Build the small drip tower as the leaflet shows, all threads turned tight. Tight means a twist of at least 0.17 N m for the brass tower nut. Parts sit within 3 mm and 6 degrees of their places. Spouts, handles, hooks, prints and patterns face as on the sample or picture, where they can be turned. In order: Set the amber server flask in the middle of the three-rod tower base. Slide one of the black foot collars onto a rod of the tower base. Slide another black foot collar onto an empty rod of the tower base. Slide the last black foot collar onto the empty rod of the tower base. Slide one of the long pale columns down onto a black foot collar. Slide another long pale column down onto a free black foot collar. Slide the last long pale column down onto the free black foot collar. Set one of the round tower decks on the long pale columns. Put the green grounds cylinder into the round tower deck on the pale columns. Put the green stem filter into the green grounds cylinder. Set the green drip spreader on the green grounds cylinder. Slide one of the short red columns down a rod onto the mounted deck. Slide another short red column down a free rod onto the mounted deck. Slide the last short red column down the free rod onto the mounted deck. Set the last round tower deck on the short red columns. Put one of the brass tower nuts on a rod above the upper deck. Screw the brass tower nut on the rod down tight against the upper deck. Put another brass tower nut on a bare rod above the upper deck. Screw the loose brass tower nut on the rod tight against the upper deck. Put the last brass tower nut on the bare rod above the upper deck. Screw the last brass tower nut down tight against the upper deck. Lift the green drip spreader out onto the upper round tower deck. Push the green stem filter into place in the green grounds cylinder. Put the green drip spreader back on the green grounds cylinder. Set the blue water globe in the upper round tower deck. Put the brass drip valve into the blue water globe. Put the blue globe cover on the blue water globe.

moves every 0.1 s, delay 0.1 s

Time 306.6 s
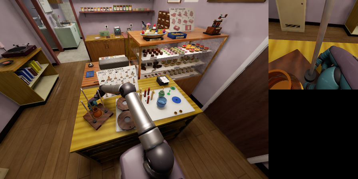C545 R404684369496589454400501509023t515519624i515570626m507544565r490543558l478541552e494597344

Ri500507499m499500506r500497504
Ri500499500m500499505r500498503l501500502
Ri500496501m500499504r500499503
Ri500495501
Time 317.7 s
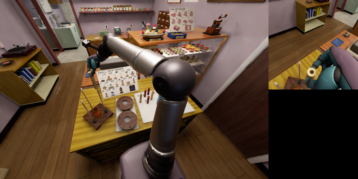C545 R436581365467588467430500571008t516531624i516562626m507545563r489543556l478542550e527537293

hold
hold
hold
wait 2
R503499500
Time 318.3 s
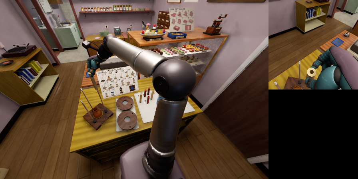C545 R436581365466588467430500571008t516531624i516562626m507545563r489543556l478542550e527537293

R504499500
hold
hold
hold
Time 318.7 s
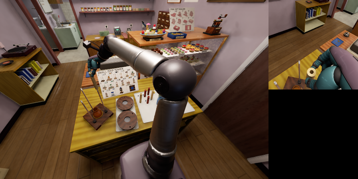C545 R436581365466588467430500571008t516531624i516562626m507545563r489543556l478542550e527536293

hold
R501501499
R501503499
R501505499
R501507499501500501500
R502510499
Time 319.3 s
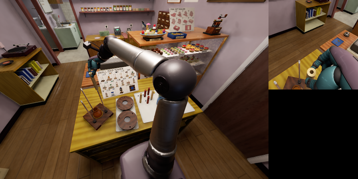C545 R436582365467588467430500571008t516531624i516562626m507545563r489543556l478542550e527537293

R502514499
R502521498
R501528499
R501538499
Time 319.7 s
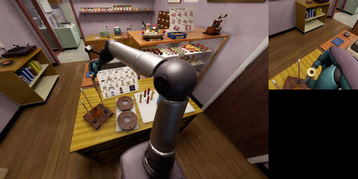C545 R436588365466588468430499571008t516531624i516562626m507545563r489543556l478542550e527537293

R501545499
R501550499
R502552499
R502553499
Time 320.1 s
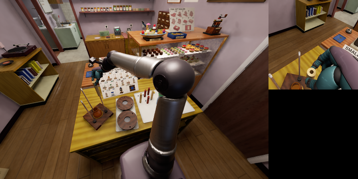C545 R436601365466588468429499571008t516531624i516562626m507545563r489543556l478542550e528537296

R502554499
R501554499
R501554499t500511497
R502553499
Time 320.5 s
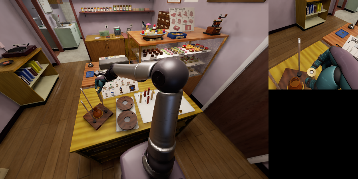C545 R436620365466588467429499571008t516531624i516562626m507545563r489543556l478542550e528540303

R502553499
R502552499
R501550499
R501544499
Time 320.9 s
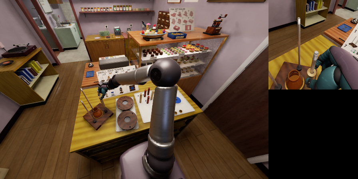C545 R436638365466588467429499571008t515531624i516562626m507545563r489543556l478542550e529545313

R501536500
R501525499
R501516499t501508498i501491497
Rt500503499i500497499
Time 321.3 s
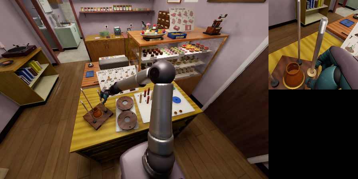C545 R436652365466588468429499571008t515531624i516562626m507545563r489543556l478542550e530553324

Rt500499500i500501500
Rt500497500i500503500
Rt500495500i500505500
R501500500t500492500i500508500m500499505r500498504l500499504
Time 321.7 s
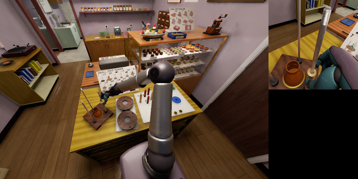C545 R436653365466588468429499571011t515528624i516565626m507545563r489543556l478542550e531553324

Rt500495500i499506500m500499506l500499503
Rm500500506r501498507l501498506
Ri499500500m500500506r500499504l501499502
Ri500499500m500500502l501498503
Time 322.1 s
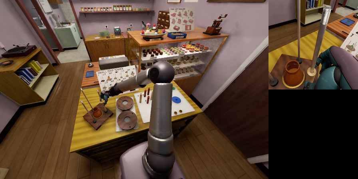C545 R436654365466588468429499571020t515523624i515571626m507544569r490541561l478540555e531553324

Rm500500502r500500502l501499503
Rm499500502r500500502
Rr500500502
Rr500500502l500500501
Rm500500502l500501501
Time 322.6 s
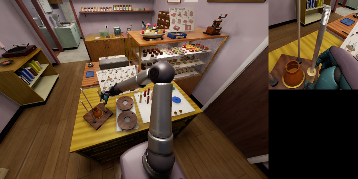C545 R436654365466588468429499571020t515523624i515571626m506544573r490541565l479538559e531553324

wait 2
R503494501
R506488503
R511480507
R517475510t500498500i500502500
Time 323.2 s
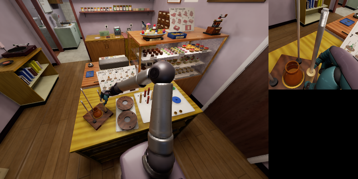C545 R437652366466588468430499571020t515523624i515571626m506544574r490541566l479539559e531553323

R526472514
R534472518
R545475522
R553479525
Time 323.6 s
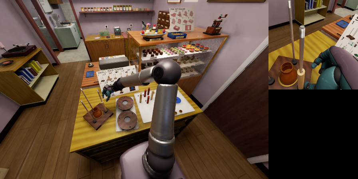C545 R444644370466588468430498571022t515521624i515573626m506544574r490541566l479539559e534548318

R559484527
R562487527
R563490527500499499500
R564492526
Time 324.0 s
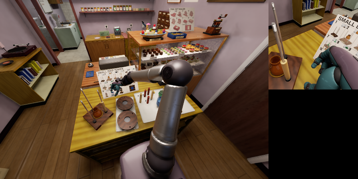C545 R462638379466588468430498571022t515521624i515573626m506544574r490541566l479539559e541547315

R563494527
R564496527
R564499526
R564502525
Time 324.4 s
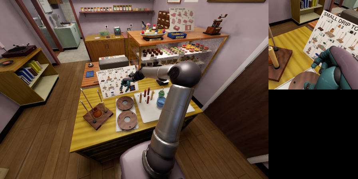C545 R486635390467589468429499570022t515521624i515573626m506544574r490541566l479539559e550550316

R564506524499501500500e519515512
R563512523
R559519520
R554525516
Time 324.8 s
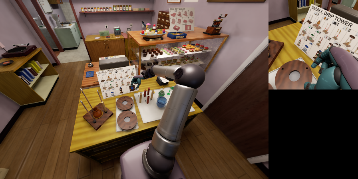C545 R505637397466588467430500571022t515521624i515573626m506544574r490541566l479539559e555554318

R544529511
R533531506
R520528501
R511522498
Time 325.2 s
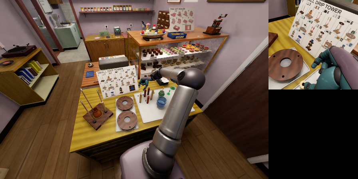C545 R521646402466588467430500571022t515521624i515573626m506544574r490541566l479539559e562561323

R504512497
hold
hold
hold
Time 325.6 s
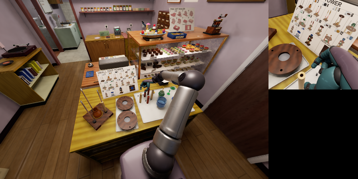C545 R524652402466588467430500571022t515521624i515573626m506544574r490541566l479539559e565564325

hold
hold
R498499499
hold
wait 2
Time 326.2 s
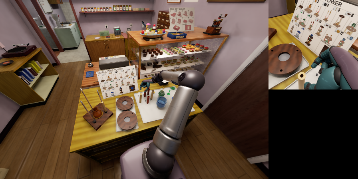C545 R523652402466588467430500571022t515521624i515573626m506544574r490541566l479539559e564564325

R499499499
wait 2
R498504497
R496509495
R494516493
R492520492
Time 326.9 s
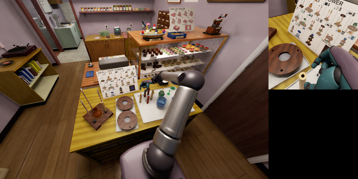C545 R522655401466588467430500571022t515521624i515573626m506544574r490541566l479539559e565564325

R492521491
R492519491
R494515492
R496511495
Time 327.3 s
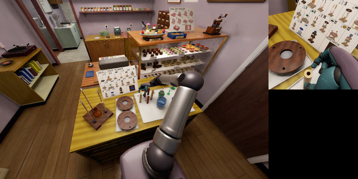C545 R520661398466588467430500571022t515521624i515573626m506544574r490541566l479539559e565566326

hold
R499502498
hold
Rt501506500i500493500
hold
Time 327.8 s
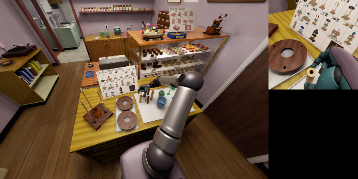C545 R519663398466588467430500571022t515521624i515573626m506544574r490541566l479539559e566567327

Ri500493500
Rt500505500i500493500
Ri500493500
Rt500504500i501493500
